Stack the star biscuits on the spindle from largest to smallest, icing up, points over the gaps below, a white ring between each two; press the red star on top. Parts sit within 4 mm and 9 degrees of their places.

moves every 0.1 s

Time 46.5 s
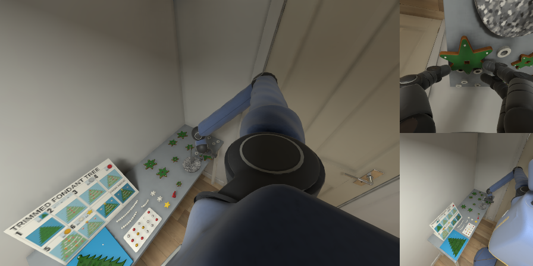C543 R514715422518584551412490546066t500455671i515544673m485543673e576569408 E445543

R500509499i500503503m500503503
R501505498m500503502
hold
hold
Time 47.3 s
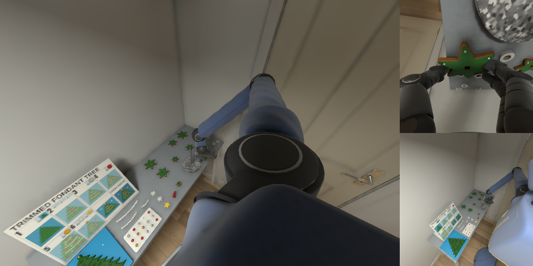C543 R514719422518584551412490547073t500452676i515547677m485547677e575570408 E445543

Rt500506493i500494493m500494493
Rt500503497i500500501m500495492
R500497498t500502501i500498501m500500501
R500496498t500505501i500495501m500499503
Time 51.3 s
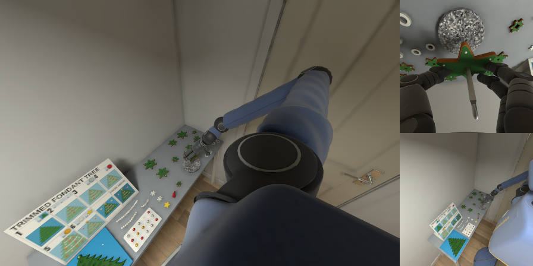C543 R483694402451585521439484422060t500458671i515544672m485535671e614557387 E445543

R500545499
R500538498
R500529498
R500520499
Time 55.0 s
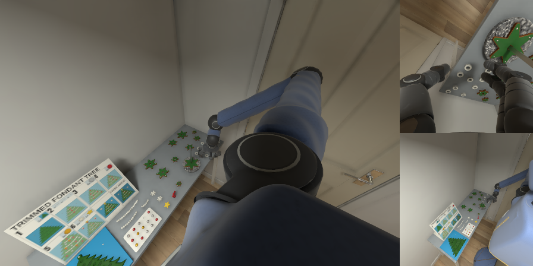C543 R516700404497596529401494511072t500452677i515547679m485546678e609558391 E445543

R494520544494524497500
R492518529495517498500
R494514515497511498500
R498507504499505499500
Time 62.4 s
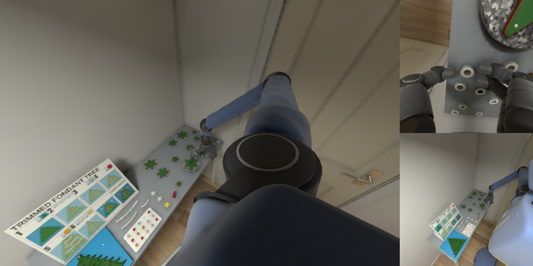C543 R514724421508598519410499543034t500471659i515528660m485527660e589567403 E445543

R500498500i500511505
R499495500
R499490500500498499500i500508504
R499484501500495499500i500504502
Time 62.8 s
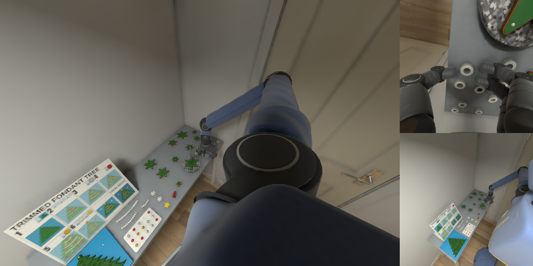C543 R514723421508598519409499542039t500471659i515537665m485527660e590566402 E445543

R499470504500491500500i500495498
R498457508500488500500i500491496
R495445508500483500500i500491496
R490439506500479500500i500495497
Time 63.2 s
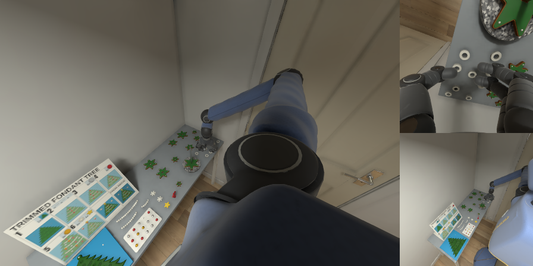C543 R513706424504598520403499525036t500471659i515530662m485527660e599561397 E445543

R486437500500477500500
R482439494500476499500
R478442485499474499500
R473446477499473499500
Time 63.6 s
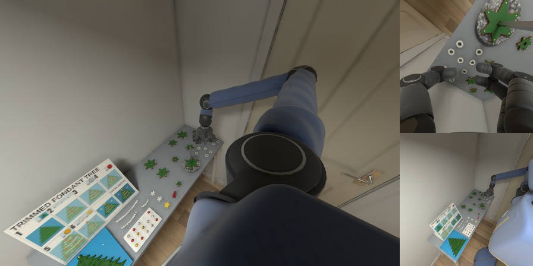C543 R505681423497598520401499490034t500471659i515528660m485527660e607557392 E445543

R468454468500474499500
R464463462500474499500
R463476464499477499500
R465487468499482500500
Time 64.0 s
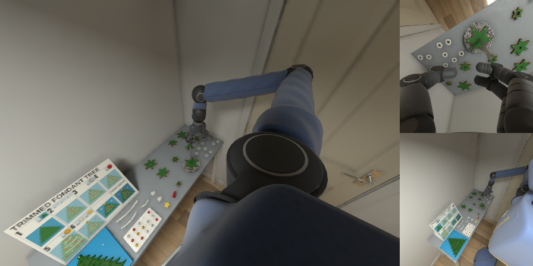C543 R491665409491598518411500454034t500471659i515528660m485527660e602557396 E445543

R473495476499488500500
R484498484499493500500
R493499492
R498499496500499500500
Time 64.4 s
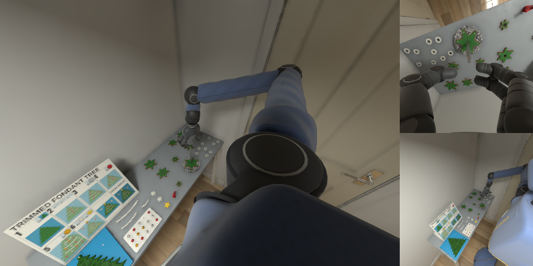C543 R483665402490598515417500444034t500471659i515528660m485527660e596558399 E445543

hold
hold
hold
hold
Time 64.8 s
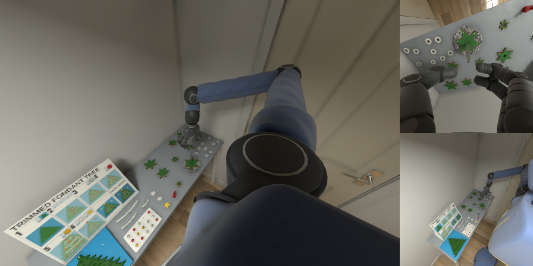C543 R483665402490598515417500444034t500471659i515528660m485527660e595558400 E445543

hold
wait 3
R506498501500502500500t500501500i500498500m500498500
R513498506500505500500t500504500i500495500m500495500
R523500512500511500500
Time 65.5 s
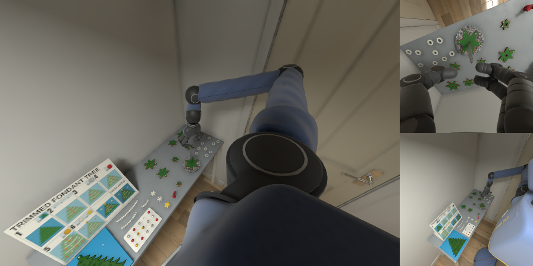C543 R485665404490598516416500446032t500472659i515526660m485526660e598558398 E445543

R533505518500518500500t500501500i500499500m500499500
R538517522501524501500t500501498i500499499m500499499
R538530523501529501500t500502500i500499500m500499500
R534541521501531500500t500500499
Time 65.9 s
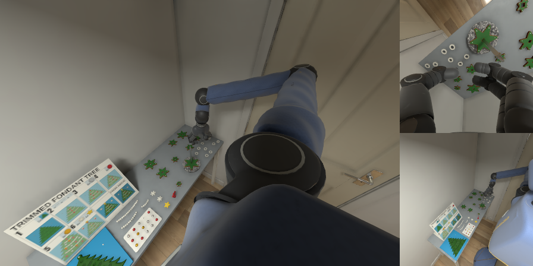C543 R500672413495598518403499478027t500474658i515524660m485523660e606556393 E445543

R528547517501531500500t500502499i500497499m500497499
R523553513501530500500t500501500i500499500m500499500
R519554510501529500500t500503499i500499499m500498499
R514550506501525500500t500501501i500501501m500501501
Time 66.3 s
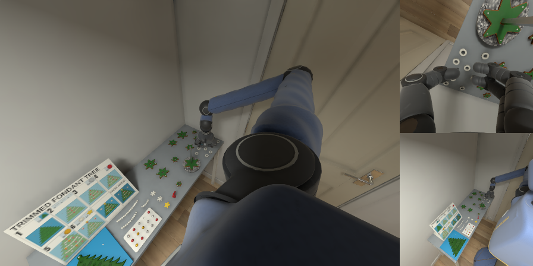C543 R511695420504598519402500522023t500476658i515522659m485521660e603559395 E445543

R510543502501520500500t500500501
R505530500501513500500
R502518498501507500500m500501500
R500506498501503500500
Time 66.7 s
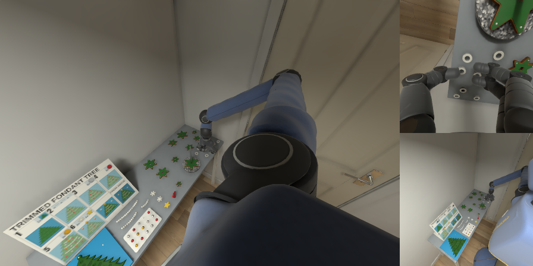C543 R514709421508598519410500543024t500476659i515523660m485522660e596563398 E445543

hold
R500498499
hold
R500500499t500496500i500504500m500504500
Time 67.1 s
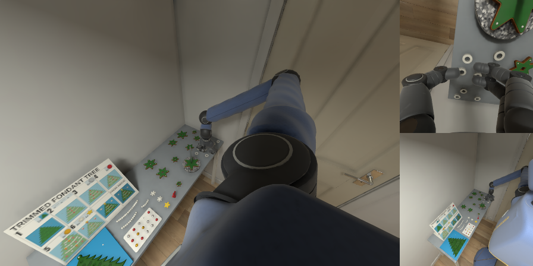C543 R514710421509598519410499543024t500476659i515523660m485523660e596563399 E445543

R500507499t500495500i500505500m500505500
R500516499
R499526498
R500531498e484509508
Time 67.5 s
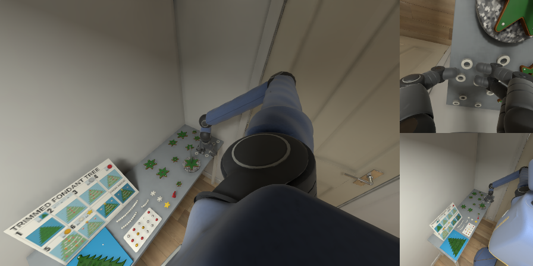C543 R514719421509598519410500544033t500471659i515527660m485527660e593566400 E445543

R500526498
R500515499
R501507497
hold
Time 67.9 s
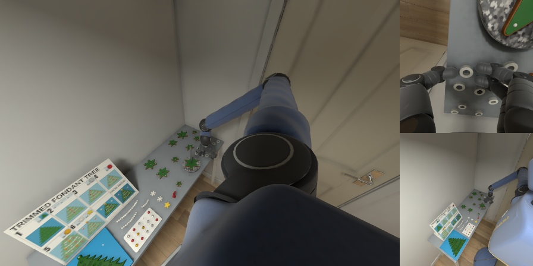C543 R514725421508598519410499544033t500471659i515527658m485527660e589568402 E445543

R502501498
Ri500501502
Rt500507500i500498502m500496500
Rt500513500i500490502m500488500
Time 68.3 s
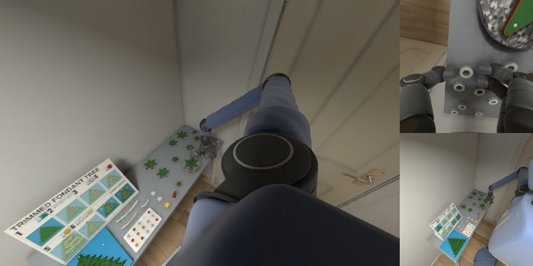C543 R514725421508598519410499543029t500474659i515526658m485526660e589568402 E445543

Ri500490502m500488500
R502500498i500490502m500495500
Rt500496499i500502501m500499499
Rt500498498i500501500m500498498
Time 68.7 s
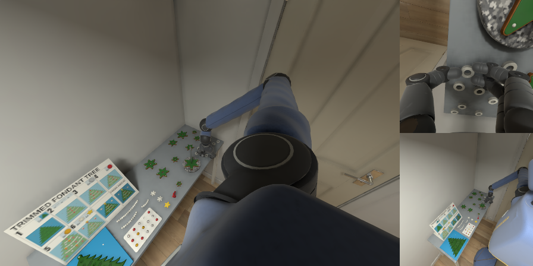C543 R514725421508598519410499544019t500479659i515520659m485520661e589568402 E445543

Rt500501497i500500499m500497497
Ri500499500m500497498
Rt500504498i500497500m500496498
Ri500497501m500496499
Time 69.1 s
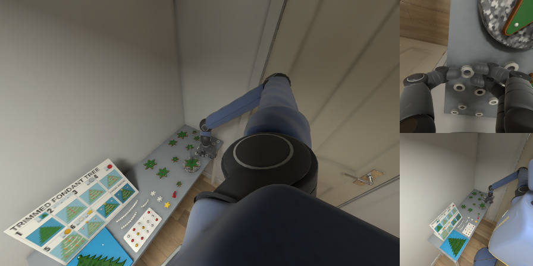C543 R514725421508598519410499543018t500479658i515520658m485518659e589568402 E445543

Rt500503499
hold
hold
R501499498
R501498498
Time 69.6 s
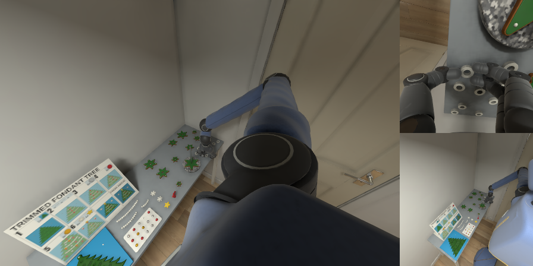C543 R514725421508598519410499543017t500479658i515520658m485518660e589568402 E445543

R501496498
R501493498
R500488499500498500500t500504499i500496499m500495498
R499482500500496500500
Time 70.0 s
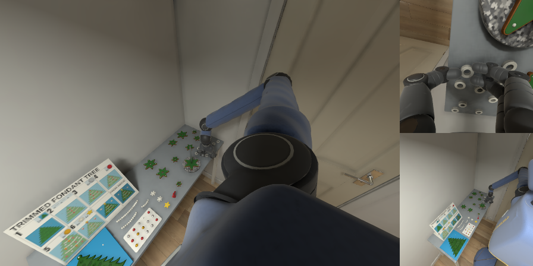C543 R514723421508598519409499542017t500479658i515519660m485518660e591567401 E445543

R496470504500492500500
R493458507500487500500
R490448507500483500500
R487441507500480500500
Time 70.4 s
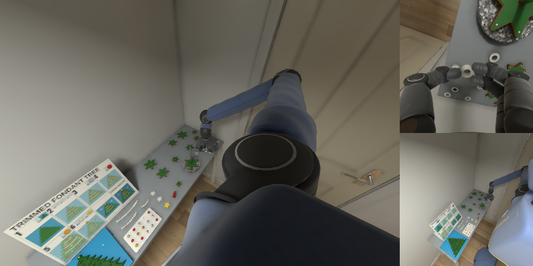C543 R511706424504598520403499526017t500479658i515519660m485518660e598562398 E445543

R483438503499478500500
R480439497499476499500
R476441489500474499500
R473445482500473499500
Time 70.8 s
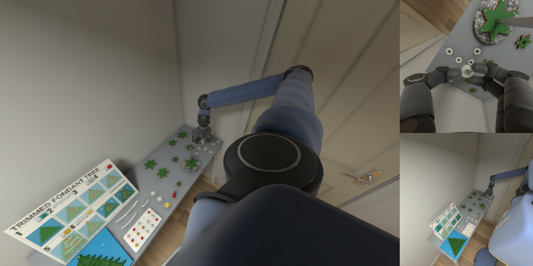C543 R504684424499598520400500496017t500479658i515519660m485518660e604557394 E445543

R469452472499473499500
R467462463499474499500
R467476461499477500500
R471488463499481500500i500496497m500496498
